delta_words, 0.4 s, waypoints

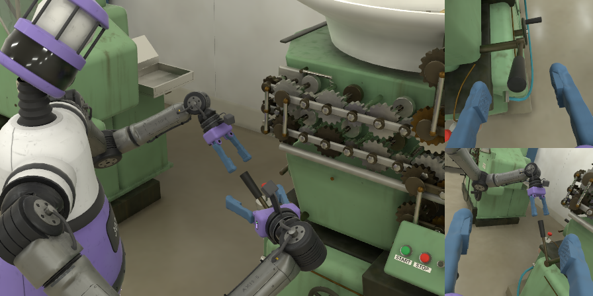R 62 667 1081, -37 7 93, 93 0 37, 100. L 36 821 1531, 56 73 -38, -53 -3 -84, 70. Camera 1688, -1 45 89, 100 1 0

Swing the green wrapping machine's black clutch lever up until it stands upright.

R right 0 L right 34 down 66 near 19 tipaway 3 cw 2 tipleft 10
